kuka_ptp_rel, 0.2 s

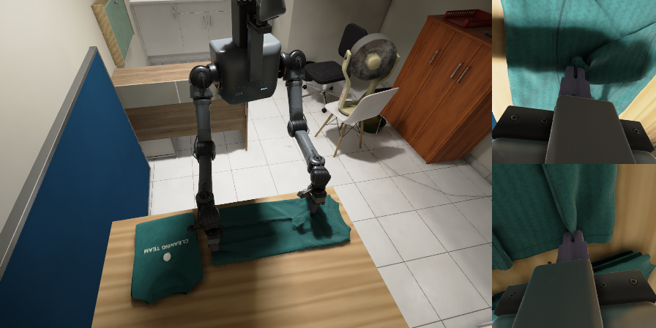R joints 35 9 12 58 -14 -84 -79, 644 -391 811, 17 -4 -98, 96 -20 18, 3. L joints 32 -6 -11 65 -10 -87 102, 637 111 825, 19 -4 -98, 97 -17 20, 3. Torso joints 434. Base. Camera 1085 -424 1838, -62 25 -75, 36 93 1

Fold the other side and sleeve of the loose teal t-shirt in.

R: PTP_REL {A1 -0.17, A2 -0.03, A3 -0.01, A4 0.02, A5 0.01, A6 0.19, A7 0.05}
R: GRIP(18.2)
L: PTP_REL {A1 0.21, A2 0.03, A3 -0.33, A4 -0.84, A5 0.21, A6 0.20, A7 0.05}
L: GRIP(18.3)
